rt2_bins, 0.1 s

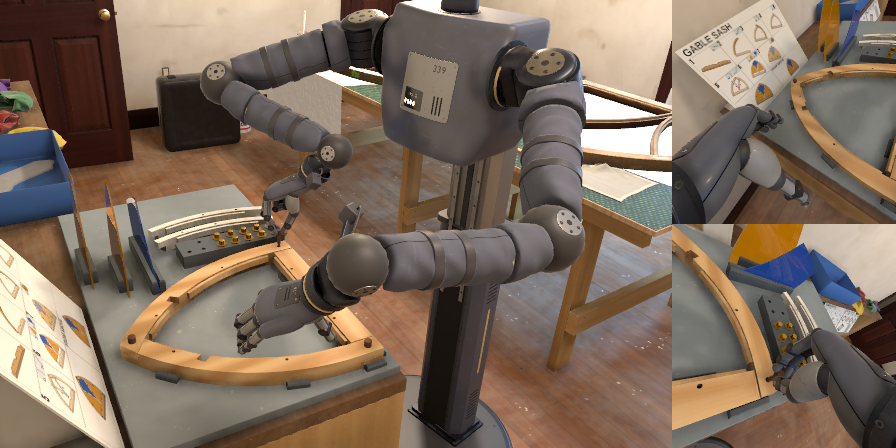R 326 -206 92, 3 -4 -100, 60 -80 5, 3, tips 15 38 124, 24 55 125, 6 56 125, -10 43 56, -22 42 51. L 612 197 194, -30 -22 -93, -66 75 4, 96, tips 15 12 123, 21 -106 124, 4 -106 125, -13 -107 122, -28 -104 102. Base. Camera 1055 768 761, -60 -65 -47, -75 66 3

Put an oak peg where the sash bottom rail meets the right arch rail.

0 128 127 125 128 128 128 255 128 128 128 128 128 128 128 128 128 128 128 128 128 128 128 128 128 128 128 128 128 0 128 128 128 128 128 128 128 128 128 128 128 128 128 128 128 128 128 128
